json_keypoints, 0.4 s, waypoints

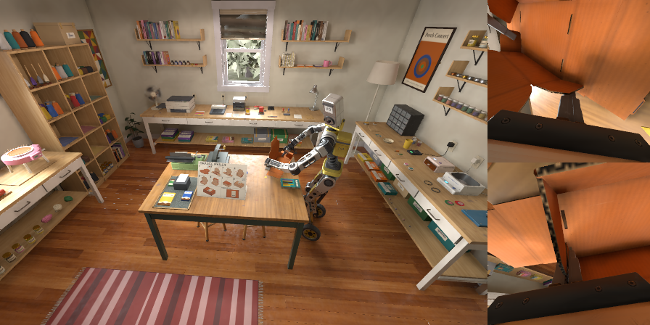R 470 -125 33, 50 3 -87, -7 100 0, 2. L 516 163 38, 14 -65 -75, -1 76 -65, 0. Base. Camera -3 1769 1234, 37 -74 -56, -89 -45 0
{"right": {"points": [410.4, -129.2, 136.9, 470.8, -136.4, 32.8, 469.2, -114.1, 32.8]}, "left": {"points": [498.5, 240.3, 128.1, 515.6, 170.4, 31.6, 515.9, 155.3, 44.7]}, "base": [0.0, 0.0, 0.000]}

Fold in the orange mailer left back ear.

{"right": {"points": [411.2, -130.0, 129.0, 470.0, -138.2, 24.0, 468.4, -114.9, 23.9]}, "left": {"points": [441.9, 181.9, 130.0, 473.9, 121.5, 30.8, 474.0, 105.4, 42.7]}}
